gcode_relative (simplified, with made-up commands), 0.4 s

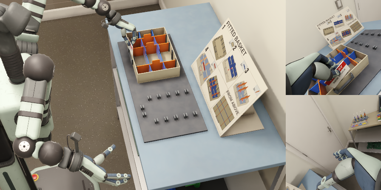R 315 -452 365, 92 30 -26, 20 -92 -33, 81, tips 13 -10 103, 18 89 104, 3 90 105, -11 90 102. L 525 287 135, 1 -36 -93, -98 17 -7, 0, tips 13 -33 104, 18 -46 105, 4 -45 105, -10 -41 102. Base. Camera 226 -1112 1432, 16 63 -76, 96 -27 -2

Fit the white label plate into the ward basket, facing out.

T2 G91 G1 X-1.7 Y2.1 Z-3.4 A0.8 B-1.2 C-2.0 S0.0
